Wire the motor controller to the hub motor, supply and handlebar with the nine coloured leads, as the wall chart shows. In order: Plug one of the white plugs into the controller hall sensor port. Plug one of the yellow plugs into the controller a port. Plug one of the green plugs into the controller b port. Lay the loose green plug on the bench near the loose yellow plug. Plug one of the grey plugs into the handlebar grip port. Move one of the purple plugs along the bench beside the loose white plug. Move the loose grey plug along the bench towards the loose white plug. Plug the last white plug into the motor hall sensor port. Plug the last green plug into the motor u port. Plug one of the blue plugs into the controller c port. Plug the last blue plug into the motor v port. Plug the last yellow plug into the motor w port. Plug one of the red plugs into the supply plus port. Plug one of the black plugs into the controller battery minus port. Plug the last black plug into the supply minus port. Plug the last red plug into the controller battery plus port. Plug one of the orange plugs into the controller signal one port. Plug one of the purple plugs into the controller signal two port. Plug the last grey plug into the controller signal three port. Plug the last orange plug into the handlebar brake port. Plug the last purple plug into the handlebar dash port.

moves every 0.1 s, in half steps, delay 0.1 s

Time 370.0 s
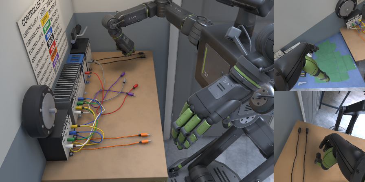C538 R477670550481589541592531475007t518531607i518563608m506544574r490540566l479539560e528614564 L529599342499600501597500525096t515512623i521394624m504394625r487393622l472396602e620578324

R529498532501566488500
R529500535498566489500
R532502535498566489500
R533506536497566490500
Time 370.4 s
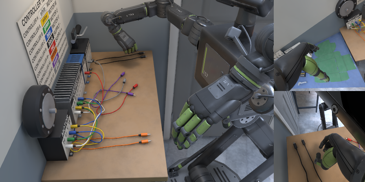C538 R485670557511590543571523433007t518531607i518563608m506544574r490540566l479539560e531615565 L529598342499600501597500525096t515512623i521394624m504394625r487393622l472396602e620578324

R534510539497564490500
R536520540494562491500
R533530536495554494500
R523540526496538495500
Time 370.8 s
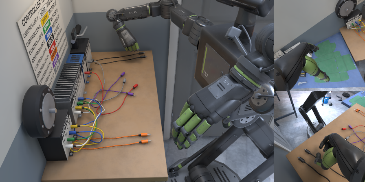C538 R494675565533590529535517408007t518531607i518563608m506544574r490540566l479539560e537618568 L529598342499600501597501525096t515512623i521394624m504394625r487393622l472396602e620578324

R512540514498522496500
R505524503
hold
R500498497
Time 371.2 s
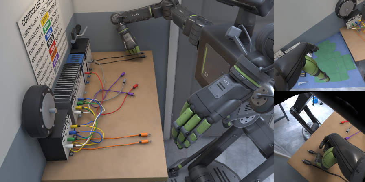C538 R495680567538589525526516405007t518531607i518563608m506544574r490540566l479539560e538618568 L529598342499600501597501525096t515512623i521394624m504394625r487393622l472396602e620578324

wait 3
R500498497
hold
R500498497
hold
hold
R495480494t500494501i499506500
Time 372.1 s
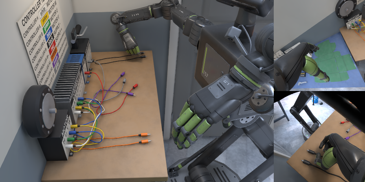C538 R495680567537589525526516405007t518531607i518563608m506544574r490540566l479539560e538618568 L529598342499600501597500525096t515512623i521394624m504394625r487393622l472396602e620578324

R491464491
R506468499502502497500t499495500
R525486510503506492500t499499499
R531524515504508488500
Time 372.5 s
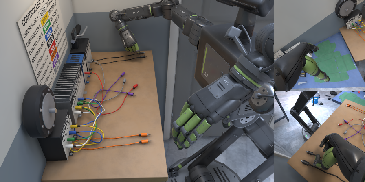C538 R496675567539589525525516405016t517525607i517569608m506544574r490540566l479539560e539618569 L529598342499600501597500525096t515512623i521394624m504394625r487393622l472396602e620578324

R525560513502506487500
R513564506502504490500
R504548501
R501524498
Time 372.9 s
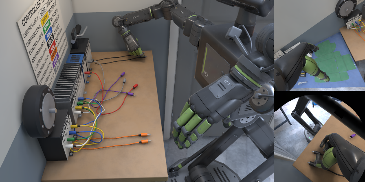C538 R501686569547584525522516404015t517526607i517569608m506544574r490540566l479539560e536619568 L529598342499600501597501525096t515512623i521394624m504394625r487393622l472396602e620578324

R501506498
hold
hold
R502496497t501505500i501495500
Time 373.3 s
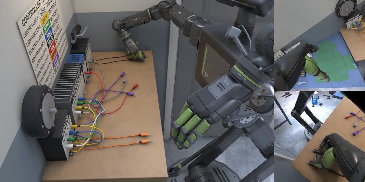C538 R501688569547585525522516404015t517526607i517569608m506544574r490540566l479539560e536619568 L529598342499600501597501525096t515512623i521394624m504394625r487393622l472396602e620578324

Rt501505498i501494498r500500499l500500499
R502502497t500504500i500496500r500500501
R502510497t500505498i500494497m500500499r500500499
R502512497t500500501i500500501m500500501r500500501
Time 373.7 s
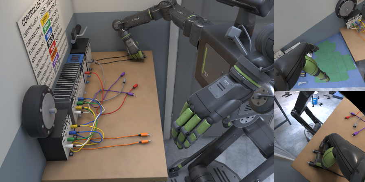C538 R501689569547585525522516404008t517530606i518564607m506544574r490540566l479539559e537619568 L529598342499600501597501525096t515512623i521394624m504394625r487393622l472396602e620578324

R500510497t501502499i501495499m500500499r500500499
R500506497t500498501i499502501m500500501r500500501
R501504496
R502502494i499503501
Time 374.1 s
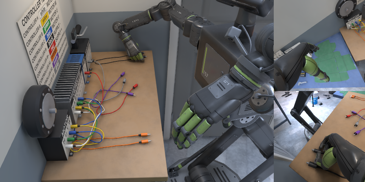C538 R501691568547585525522516404006t518532606i518561607m507543574r490540566l479539559e536619567 L529598342499600501597501525096t515512623i521394624m504394625r487393622l472396602e620578324

R502500494
hold
hold
hold
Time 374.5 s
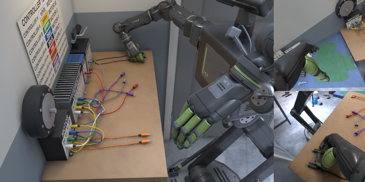C538 R501691568547585525522516404008t518531606i518563608m507543574r490540566l479539559e536619567 L529598342499600501597501525096t515512623i521394624m504394625r487393622l472396602e620578324

R499502502t500505500i501495500
hold
R499502502t500503500i501495500
Rt500497500i500499500
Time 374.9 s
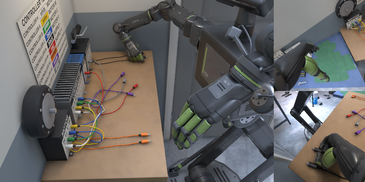C538 R501692568547585525522516404002t518534606i519559608m507543574r490540566l479539559e536619567 L529598342499600501597501525096t515512623i521394624m504394625r487393622l472396602e620578324

Rt500502498i500496498m500500499r500500499
Rt501508496i501492496m500500497r500500497l501501498
Rt501512494i502489494
Rt501510495i502490494m500500497r500500497l501500497
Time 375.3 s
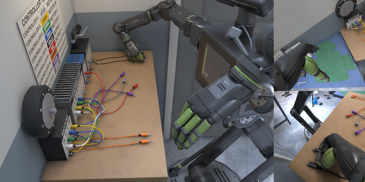C538 R501692568547585525523516404001t518534606i518558607m507544572r490540564l479539558e536619567 L529598342499600501597501525096t515512623i521394624m504394625r487393622l472396602e620578324

Rt501511495i502488494m500500497r500500497l500500498
Rm500500497r500500497l500500498
R500496500t501514493i503486492m500500497r500500497l500500498
R500478500t502519488i504482487m500500497r500500497l500501498
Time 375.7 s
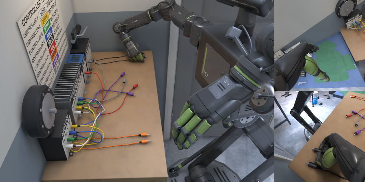C538 R501692568547585525522516404001t518534606i518558608m507544568r490540561l479539555e536619567 L529598342499600501597501525096t515512623i521394624m504394625r487393622l472396602e620578324

R499452494500496500500t502518489i504483488m500500497l500501498
R492426480503478500500t501515492i503485491m500500497r500501497l500501498
R482412463506460502500t501511495i502488494m500500497l500501498
R466424437508446503500t502513493i503486492l500501498
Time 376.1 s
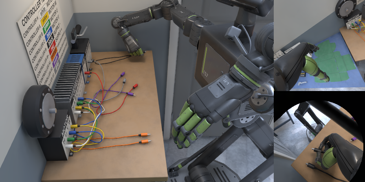C538 R499678565541585533537518409001t517535606i518558608m507544564r490541558l478541552e538618568 L529598342499600501597501525096t515512623i521394624m504394625r487393622l472396602e620578324

R455448415509438504500t502515491i504485490m500501498r499501499
R451474409509434504500t501515492l500501499e436478472 Le500500500
R453490413508432506500t501511494i503489493m500501499r500501499
R458496421505434506500r500501499
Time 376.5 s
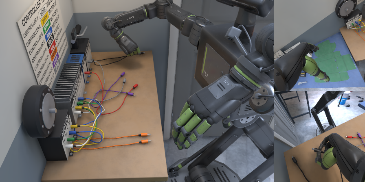C538 R488671547516583553574525438001t518535606i519558609m507545562r490542556l478542551e525614563 L529599342499600501597500525096t515512623i521394624m504394625r487393622l472396602e620578324

R463500425504434508500t501513493i502487491r500502499
R461500426503434510500t502515491i499485489
R462498429500434510500t503518489i499483488
R462498432499434509500t503520488i501481487e460484467
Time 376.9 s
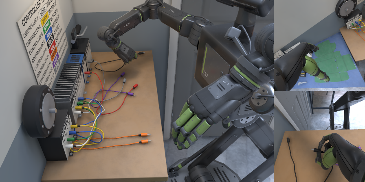C538 R478671531483582555593532482002t517534607i519557608m507545562r490543556l478542551e514612555 L529599342499600501597500525096t515512623i521394624m504394625r487393622l472396602e620578324

R464498433499434509500t504521486i504480485e463484466
R466498434499434509500t503519488i504482487e469486471
R464498433498434510500t503518489i504482488e472488470
R463498435496434509500t502515491i503485490
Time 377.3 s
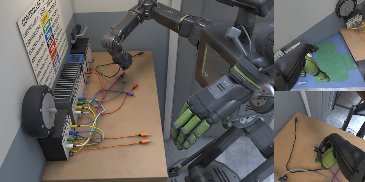C538 R468671516453580538588538527001t517535607i518557608m507545562r490543556l478542551e506609548 L529599341499600501597500525096t515512623i521394624m504394625r487393622l472396602e620578324

R463500435494432508500t502514492i503486491
R461498434494434508500t502510495i502490494
R460498432493434507500
R456498430491434506500
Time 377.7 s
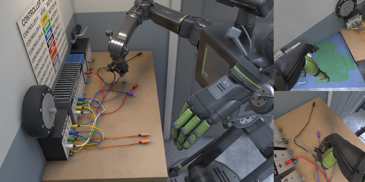C538 R459671500437578507562544564001t518535607i519557608m507545562r490543556l478542551e503608543 L529599341499600501597500525096t515512623i521394624m504394625r487393622l472396602e620578324

R454500426491434506500t502511494i502489493e489492485
R450500421492434504500t502513493i503487492
R447502416490434503500t502515492i503485490
R445512415490440503500t502517490i504483489
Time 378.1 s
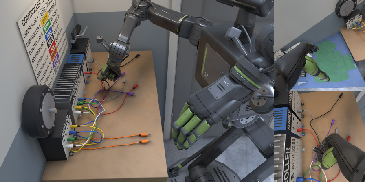C538 R448671481441575471523551583001t518535607i518557608m507545562r490543556l478542551e499607539 L529599341499600501597500525096t515512623i521394624m504394625r487393622l472396602e620578324

R446524423492448501500t502519488i504482487
R459536447494466501500t503521486i505480485
R475538473497482500500t503521487
R491526491497494500500
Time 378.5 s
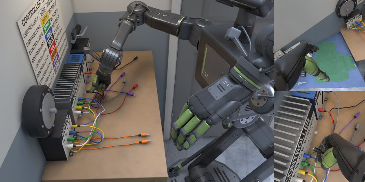C538 R439678468451573453499554584001t518535607i518557608m507545562r490543556l478542551e495610533 L529599341499600501597500525096t515512623i521394624m504394625r487393622l472396602e620578324

R500508500t502519488i504481486
Rt502517490i504483488
Rt501513493i503487492m500501499r500500499
R500498503500500500500t501510495i502490494
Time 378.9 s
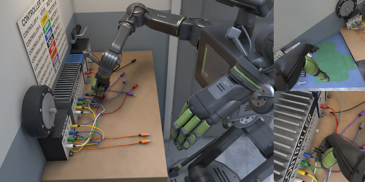C538 R439680468451573452499554584001t518535607i518557608m507545562r490543555l478542551e495611533 L529599341499600501597500525096t515512623i521394624m504394625r487393622l472396602e620578324

hold
Rm500500501
R502498501
hold
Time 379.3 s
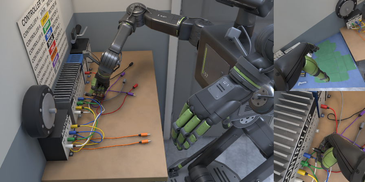C538 R439680468451573452499554584002t518535607i519557609m507546562r490543555l478542550e495611533 L529599341499600501597500525096t515512623i521394624m504394625r487393622l472396602e620578324

R499498502500496497500
R494496501500490490500
R490496503500486486500
R490496503500484486500
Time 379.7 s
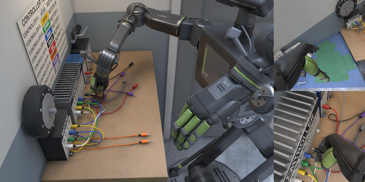C538 R438680468459576450497554584002t518535607i519557609m507546562r490543555l478542550e495611533 L529599341499600501597500525096t515512623i521394624m504394625r487393622l472396602e620578324

R490498503500486490500
R492498501501494496500e497492493
R492498501
R492496501
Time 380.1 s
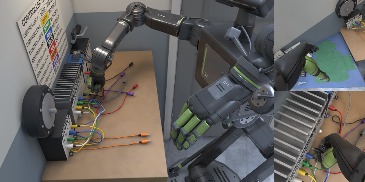C538 R436680468465578448495554584002t518535607i519557609m507546562r490543555l478542550e494610532 L529599341499600501597500525096t515512623i521394624m504394625r487393622l472396602e620578324

R492498501
R492498501
R494498501
R497498500500502500500
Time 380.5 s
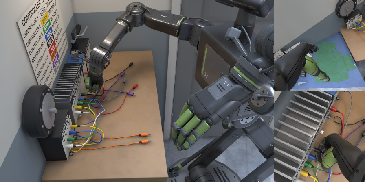C538 R434680468465578448495554584002t518535607i519557609m507546562r490543555l478542550e494610531 L529599341499600501597500525096t515512623i521394624m504394625r487393622l472396602e620578324

R497498500498502499500
R497498500500502497500t502512494i502487492m500499500r500500501
R497498500t502514493i502485490
R497496500500502500500t503516491i503484489
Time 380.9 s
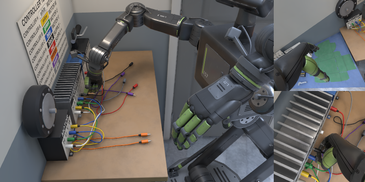C538 R433680468466578448497554584001t517535607i518557608m507545562r490543556l478542551e494610530 L529599341499600501597500525096t515512623i521394624m504394625r487393622l472396602e620578324

R494498501500502500500t503518489i504482487
Rt503520488i504480485
R494496501t503521487i504480484
Rt504521487
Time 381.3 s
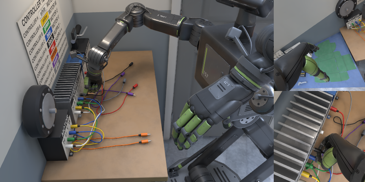C538 R433680468466578448498554584001t517535607i519557608m507545562r490543556l478542551e493610530 L529599341499600501597500525096t515512623i521394624m504394625r487393622l472396602e620578324

R494498501
hold
hold
R493498500499502502500
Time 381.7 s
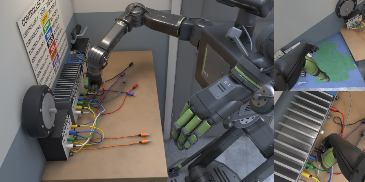C538 R433680468466578448498554584001t517535607i518557608m507545562r490543556l478542551e493610530 L529599341499600501597501525096t515512623i521394624m504394625r487393622l472396602e620578324

R490498500499504504500
R487498501500504503500
R486498500501504498500
R483498500500506497500
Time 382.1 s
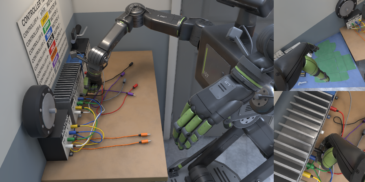C538 R432680468464579450500554584001t517535606i518558608m507545562r490543556l478542551e493610529 L529598341499600501597501525096t515512623i521394624m504394625r487393622l472396602e620578324

R482498502500506497500
R480496501500506497500
R480496501
R483498500498504499500
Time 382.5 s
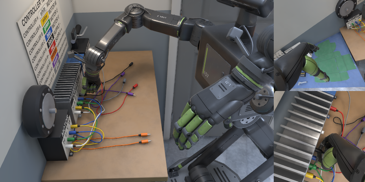C538 R431680468464579451504554584001t516535606i518558608m507545562r490543556l478542551e492610527 L529599341499600501597501525096t515512623i521394624m504394625r487393622l472396602e620578324

R481496499
R478496499500504500500
hold
R486496500499498502500t506520487i505480485
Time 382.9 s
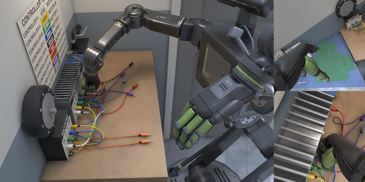C538 R430680468464580452507554584001t514536606i518558608m507545562r490543556l478542551e491610526 L530598341499600501597501525096t515512623i521394624m504394625r487393622l472396602e620578324

R493498503499494504500
R500498503500492507500
R505498503500492507500
hold
